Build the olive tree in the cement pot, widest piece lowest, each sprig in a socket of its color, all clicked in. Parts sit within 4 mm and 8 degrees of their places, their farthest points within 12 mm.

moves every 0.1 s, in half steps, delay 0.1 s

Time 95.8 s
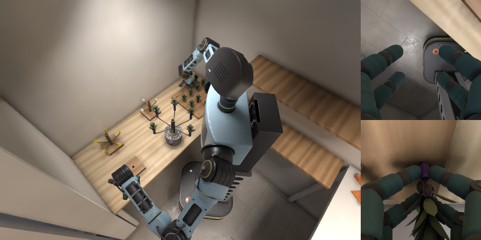C556 R525788531530591530429500571006t519494629i519515628m481506628r481495628e545674492 L445751315500600500511500599038t519527631i519472631m481472631r481528631e500703262

R498434481500502500500i500483493m500482490r500518490
R492436463500504500500
R483428435500508500500
R478418413500512500500e555476493 Le498500501
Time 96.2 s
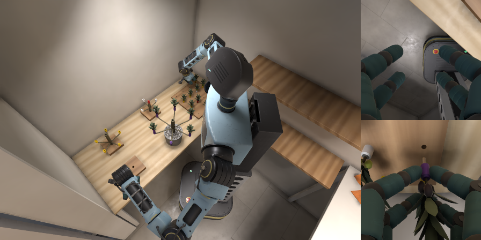C556 R524778529530591530430500571005t519495629i519516629m481506628r481495628e552669492 L445751315500600500511500599038t519527631i519472631m481472631r481528631e500703262

R475408398500516500500e557480492
R473404390500518500500i500482492
R473404387500518500500
R472404385499518498500
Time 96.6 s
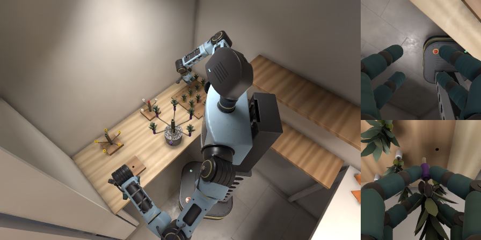C556 R521765515531591528435499576005t519495629i519516629m481506628r481495628e561665491 L445751314500600500511500599038t519527631i519472631m481472631r481528631e500703262

R474404384499518498500
R474404381499520498500
R475406380499520498500
R475410380500520497500
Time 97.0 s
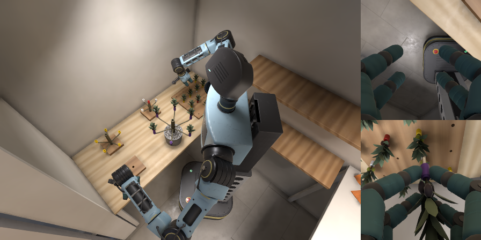C556 R516750497534591524442499582005t519495629i519516628m481506628r481495628e565664490 L445751314500600500511500599038t519527631i519472631m481472631r481528631e500703262

R476414377500520497500
R475416376499520498500
R475420373499520498500
R475426370499518498500
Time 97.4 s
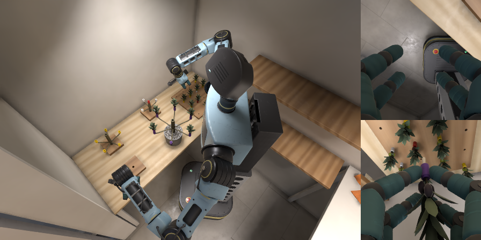C556 R512736478536591521451499587005t519495629i519516628m481506628r481495628e561664491 L445751314500600500511500599038t519527631i519472631m481472631r481528631e500703262

R477434366499518498500
R476440362499516498500
R474450358499514498500e371504496 Le500500500
R474460356e355498486
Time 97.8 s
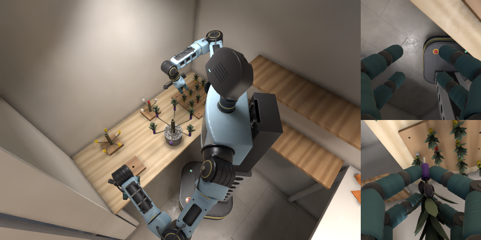C556 R508724454538591517461499592005t519495629i519516628m481506628r481495628e544666492 L445751314500600500511500599038t519527631i519472631m481472631r481528631e500703262

R475474353499506498500
R473486351t500512495i500481491
R473500351
R472514350
